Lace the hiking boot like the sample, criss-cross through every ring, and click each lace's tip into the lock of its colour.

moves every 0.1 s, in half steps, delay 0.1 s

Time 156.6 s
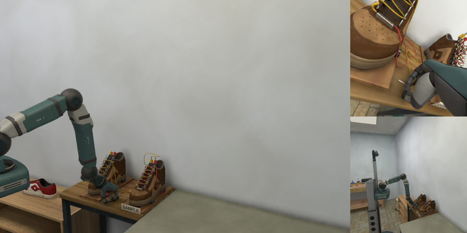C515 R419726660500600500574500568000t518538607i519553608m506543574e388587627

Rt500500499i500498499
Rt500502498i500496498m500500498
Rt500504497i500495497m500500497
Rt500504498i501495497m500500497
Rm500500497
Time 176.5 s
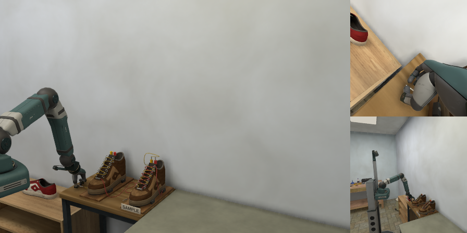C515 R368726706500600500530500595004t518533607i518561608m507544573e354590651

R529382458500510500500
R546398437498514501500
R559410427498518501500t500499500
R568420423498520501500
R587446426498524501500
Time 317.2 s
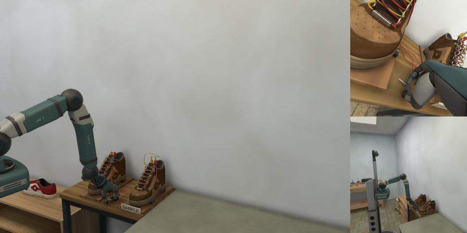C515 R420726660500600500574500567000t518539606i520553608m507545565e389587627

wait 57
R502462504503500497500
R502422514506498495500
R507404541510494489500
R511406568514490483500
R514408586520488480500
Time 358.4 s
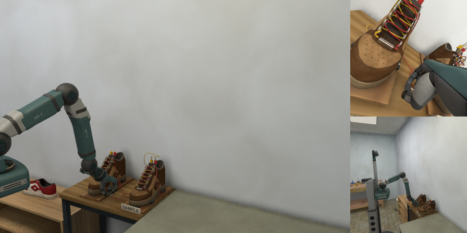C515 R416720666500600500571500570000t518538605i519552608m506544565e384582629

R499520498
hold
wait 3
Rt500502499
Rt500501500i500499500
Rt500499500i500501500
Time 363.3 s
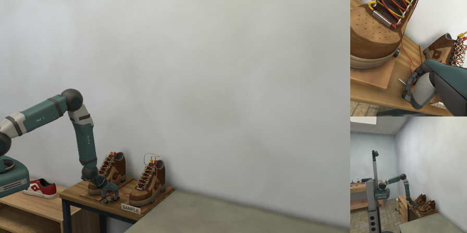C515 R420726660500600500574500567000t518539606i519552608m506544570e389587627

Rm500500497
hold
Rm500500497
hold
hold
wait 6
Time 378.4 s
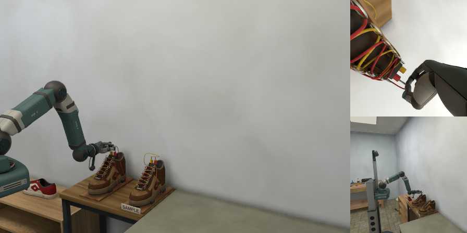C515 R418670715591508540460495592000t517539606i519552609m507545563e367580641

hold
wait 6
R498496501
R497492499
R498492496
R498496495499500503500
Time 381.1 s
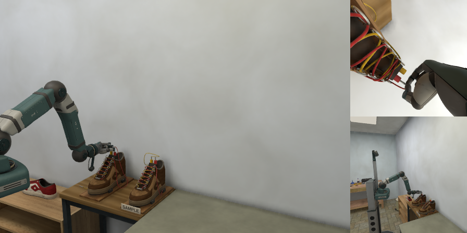C515 R417671714591509540460495592000t517539606i519552609m507545563e367580641

R499512498
hold
R500498500
hold
hold
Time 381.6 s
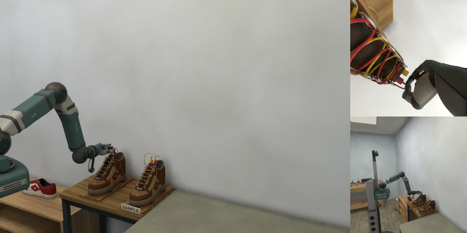C515 R417673714591509540460495592000t517539607i519552609m507545563e367582641

hold
hold
hold
R499502498t502514491i503486490
R499506498t503515490i504485489
R499508498
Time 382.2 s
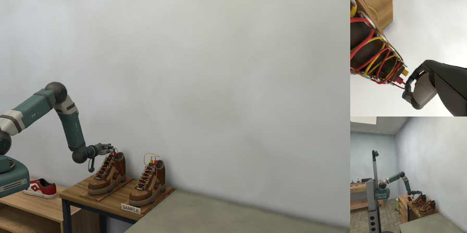C515 R417673714591509540460495592000t517539607i519552609m507545563e367582641

R499508498500500500500
hold
hold
R499500498
R499496498
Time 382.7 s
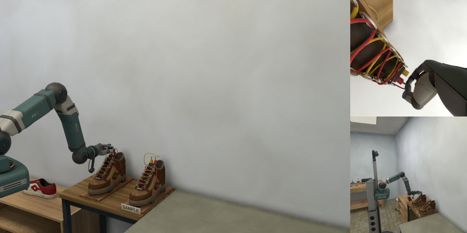C515 R417673714591508540460495592000t517539607i519552609m507545563e367582642

hold
hold
R499498498
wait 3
Rt502514491i503486490
Rt502508495i502493494m500500502
Rt501499499i500503498m500499507
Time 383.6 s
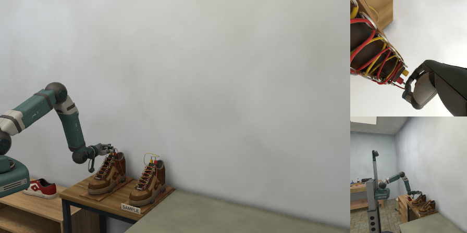C515 R417673714591508540460495592000t517539607i519552609m507545563e367582641

R499500498t500494500i499509499m500497509
Ri497509499m500498508
Rm500500506
Ri499502500
hold
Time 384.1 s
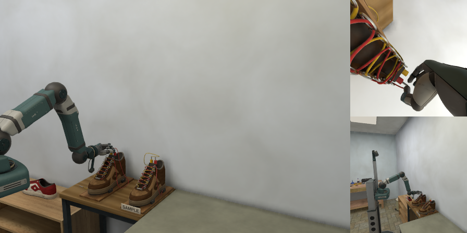C515 R417673714591508540460495592003t517534607i518561607m507543573e367582641

hold
hold
R489496494500498500500
R475490487
R466480483500496500500
R462470480500496500500
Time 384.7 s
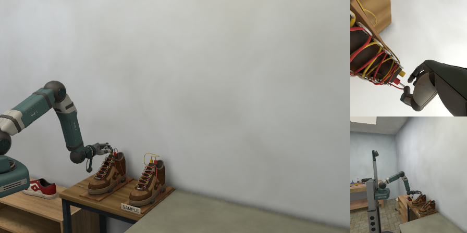C515 R414671712591508541459495591004t517533607i518561607m507543574e366580641

R460452479500496500500
R461442481500496500500
R475460487
hold
R501500502500500500500
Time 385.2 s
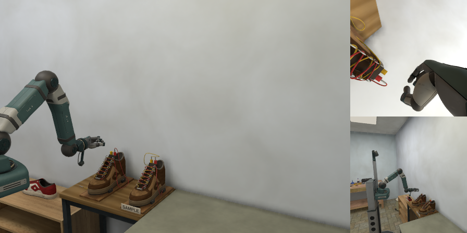C515 R405661708589509545456495589004t517533607i518561607m507543574e361569637

hold
hold
hold
hold
R473514503499498531500
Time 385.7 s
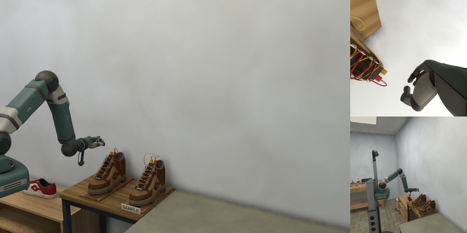C515 R405661708589509545456495589004t517533607i518561607m507543574e361569636

R441526505496498565500
R427530504493502578500
R428532506491506578500
R433540508489512577500
R437550506486518576500
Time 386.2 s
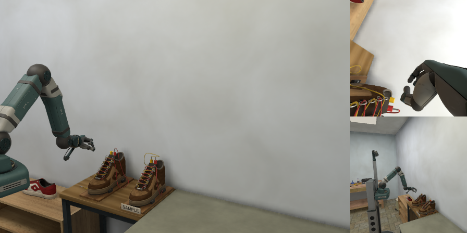C515 R389670709569559541467475591004t517533607i518561607m507543574e354561633

R451568498484524571500
R466586493482530567500
R480600489480536564500
R483604488480538557500
R485602487481538550500
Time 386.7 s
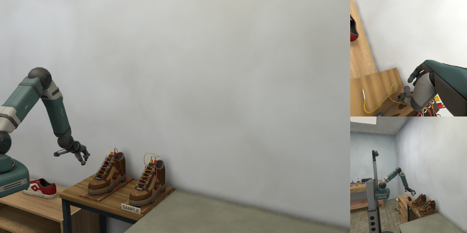C515 R378694707527595515508482598004t517533607i518561607m507543574e353565637

R486598489482538543500
R491586491487528530500
R496572495494514516500
R497560499498506505500
R499552498
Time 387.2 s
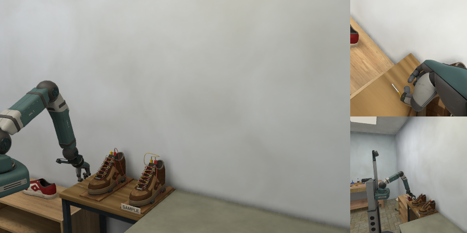C515 R374717704500600500535500594004t517533607i518561607m507543574e356581646

R500530500
R500510500
hold
hold
hold
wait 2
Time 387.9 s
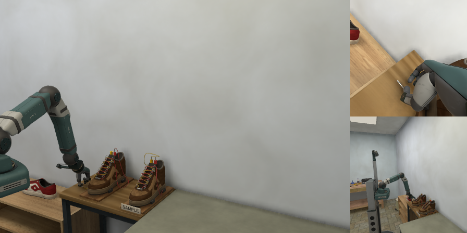C515 R374723704500600500535499594004t517533607i518561607m507543574e357587648

R501512497
R500524496
R500518496
R499506498
hold
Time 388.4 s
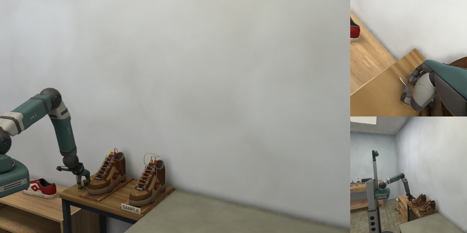C515 R374726704500600500535499594004t517533606i518561607m507543574e358590649

hold
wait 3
Rt500505500i500496501
hold
Ri500495500
Ri501495500
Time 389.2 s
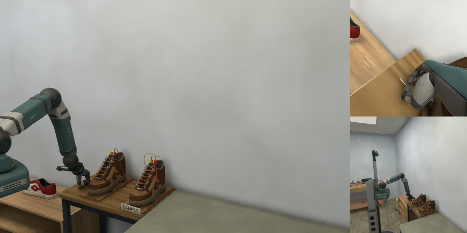C515 R374726704500600501535499594000t517537606i518558608m507543574e358590649

Ri500495500
Rt500501500i500495500
Rt500501500i500496500
hold
Rt500501499i500498499m500500499
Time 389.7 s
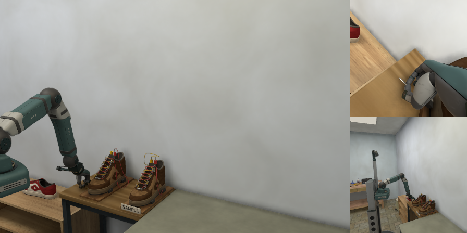C515 R374726704500600501535499594000t517538607i519553608m507543574e358590649

Rt501504498i501496498m500500497
hold
Ri501496498m500500497
Rm500500497
Rm500500497
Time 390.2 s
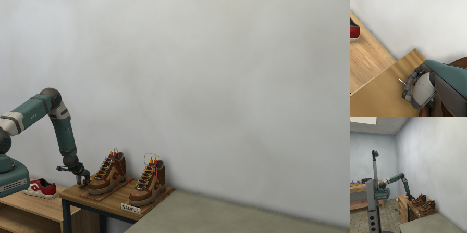C515 R374726704500600501535499594000t518539606i519552608m507543571e358590649

Rm500500497
hold
Rm500500497
hold
hold
Rm500501498
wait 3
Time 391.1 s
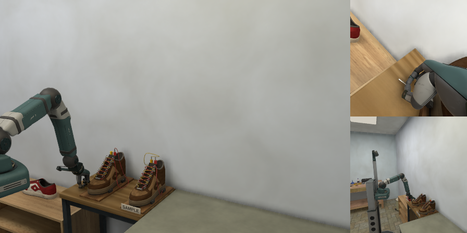C515 R374726704500600501535499594000t518539606i519552608m507544565e358590649

hold
hold
R500464500t501505497i501495497
R502422499501498497500t501508495i501492495m500500501
R504392500509488487500t502512494i502489493m499500500
R507380501517480475500t501511494m500500499
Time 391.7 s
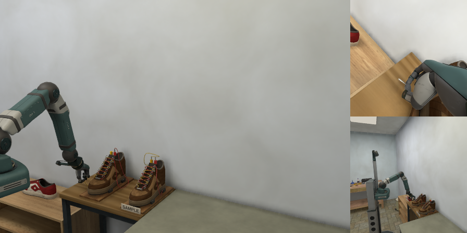C515 R374715704502600502533497594000t518539606i519552608m507544565e357583647

R511374504521474464500
R516372506522470457500t502512493
R523384512522468446500m500501499
R531400519520466438500
R538426527515468432500
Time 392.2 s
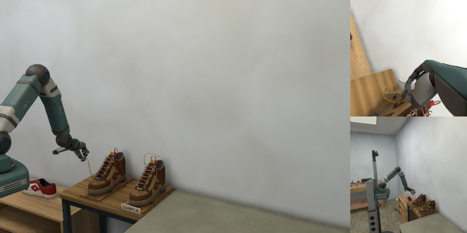C515 R380682706537589526501472596000t518539606i519552608m507545563e352561634

R543446533511472427500
R549456535510476425500
R549460535509480423500
R550464532507486422500
R552468532506492425500
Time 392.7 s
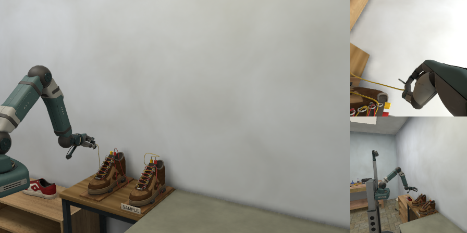C515 R393666716576546546460477589000t518539606i519552608m507545563e354563635

R560478521504498437500
R566490510504504450500
R563506494502508471500
R553522485500508491500
R532530488500506500500
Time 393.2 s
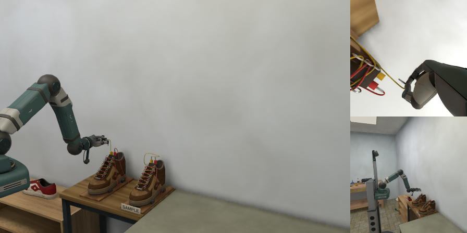C515 R410662719589507545455495589000t518539606i519552608m507545563e361573640

R515534493
R504522498
hold
R499500498500500500500
hold
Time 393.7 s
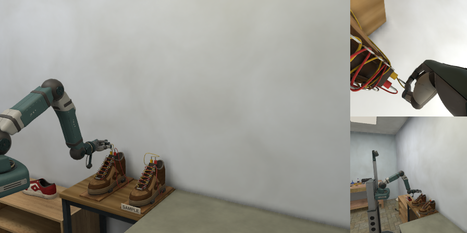C515 R412668718590508543457495590000t518539606i519552608m507545563e364578641

hold
hold
hold
hold
hold
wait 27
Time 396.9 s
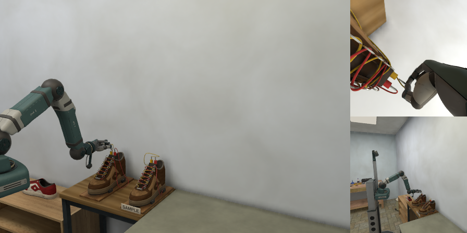C515 R412668717590508543457495590000t518539606i519552608m507545563e364578641

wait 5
R500502500
R500506500
R500508500
R500508500
R500508500
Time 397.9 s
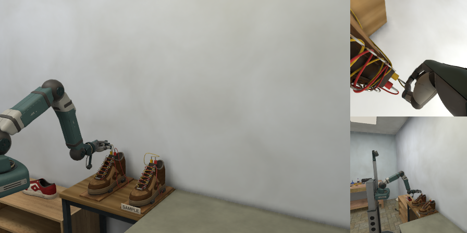C515 R412669717590508543457495590000t518539606i519552608m507545563e364579642

R500510500
R500510500
R500510500
R501510502
R501510502
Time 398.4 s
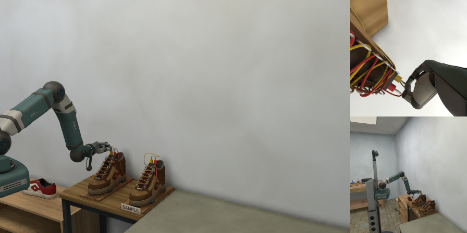C515 R412671717590508543457495590000t518539606i519552608m507545563e365581642

R500510500
R500498500
hold
hold
hold
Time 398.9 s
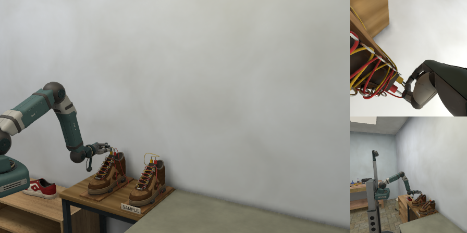C515 R413672718590508543457495590000t518539606i519552608m507545563e365582643

hold
hold
R500504500t502513492i503487491
R500508500t502515491i503486490
hold
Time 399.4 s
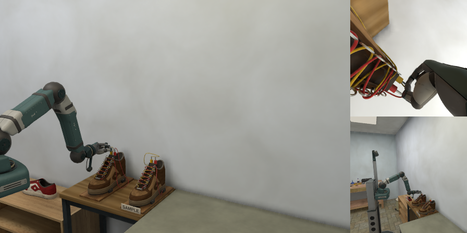C515 R413672718590507543457495590000t518539606i519552608m507545563e365582643

R500508500
Ri503485489
hold
hold
R500510500
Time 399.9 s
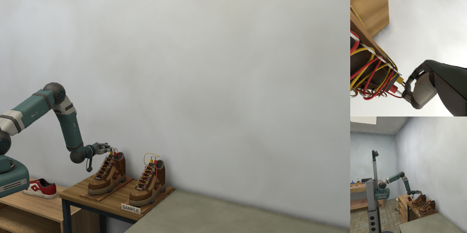C515 R413672718590507543457495590000t518539606i519552608m507545563e365583643

R499512498
hold
hold
R500510500
hold
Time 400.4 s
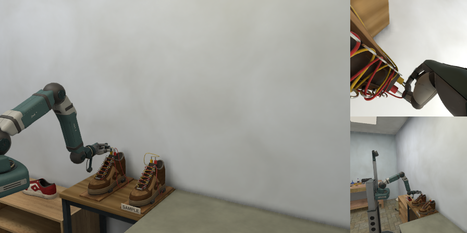C515 R412673718590507543457494590000t517540606i519552608m507545563e365583643

hold
R500514500
R500516500
R499516498
hold
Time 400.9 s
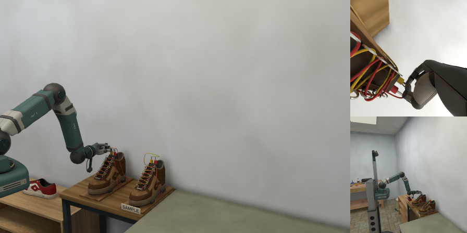C515 R413673718590507544457494590000t517540606i519552608m507545563e365583643

R500516500
hold
hold
hold
hold
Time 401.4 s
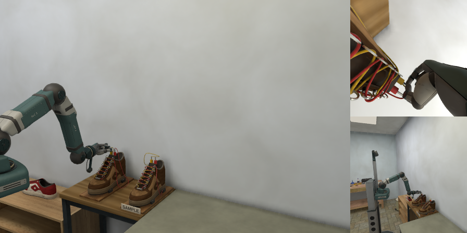C515 R412673718590507544457494590000t516540606i519552608m507545563e365584643

R499520498
R499524498
hold
hold
hold
R502516499
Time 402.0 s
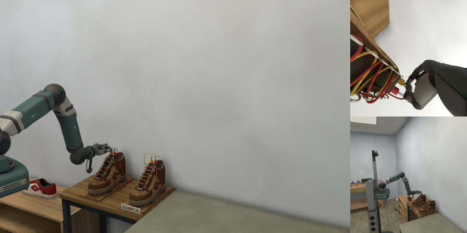C515 R412674718590507544457494590000t514540606i519552608m507545563e365584644

R502512499
R502508499
R499504498
R499500498
R502498499
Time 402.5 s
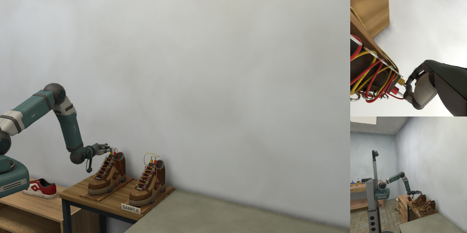C515 R412673718590508544457494590000t515540606i519552608m507545563e365583643

R502498499
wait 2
Rt504513492i502487491m500499501
Rt504506496i501495495m500499505
Rt503497500i499505499m500500507
Rt503493501i499508499m500499509
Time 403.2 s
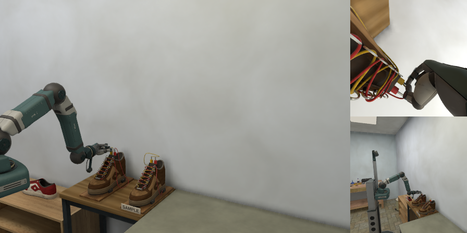C515 R412673718590508543457495590000t515540606i520552608m507545564e365583643

Rt502492502i498509500m500499507
Rt501494501i499506501
Rt500498500i500502501
Rt500500499
Ri500499500
hold
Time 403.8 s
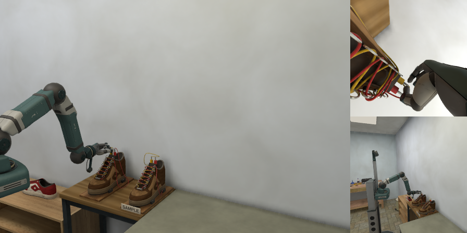C515 R413673718590508543457495590004t518533606i518561608m507543574e365583643

hold
R488498492500498500500
R476494485
R467482480500496500500
R462468480500496500500
R460452479500496500500
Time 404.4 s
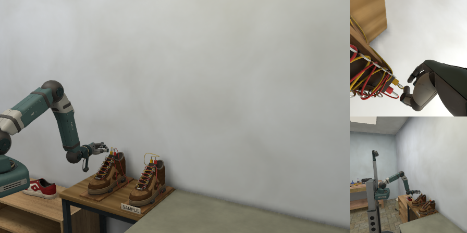C515 R407671714589508545455495589004t518533606i518561608m507543574e363580643

R462444480500496500500
R476462487
hold
R501500502500500500500
hold
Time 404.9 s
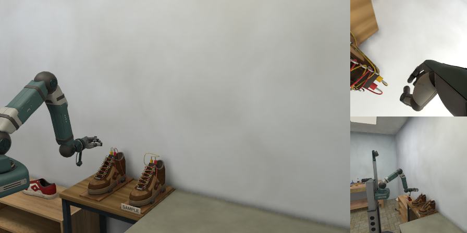C515 R400662711587508548452495588004t518533606i518561608m507543574e359570638

hold
hold
hold
R467472495493496510500
R432442491485490520500
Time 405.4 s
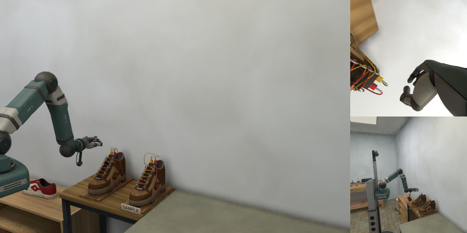C515 R400662711587509548452495588004t518533606i518561608m507543574e359570638

R417428487482488523500
R418430489482490523500
R422432493480490524500
R427436493479490522500
R451460494487494515500
